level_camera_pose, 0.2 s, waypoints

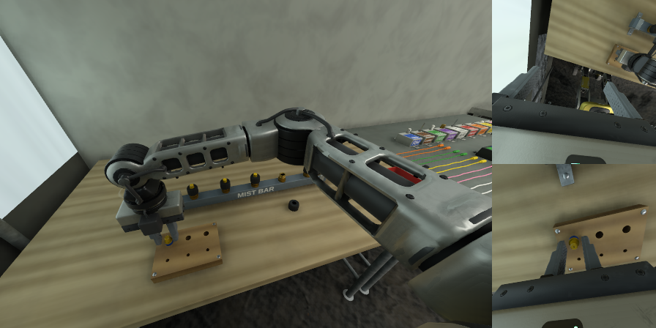R -190 367 226, 0 100 0, 96 0 27, 27. L -398 42 128, 0 100 0, 94 0 35, 110. Base. Head -20 34. Camera 416, 0 57 82, 100 0 0
R452592306500600500596500527027 L400511282500600500594500535110 B500500500 E500500

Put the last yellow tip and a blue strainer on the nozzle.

R452593306500600500596500527027
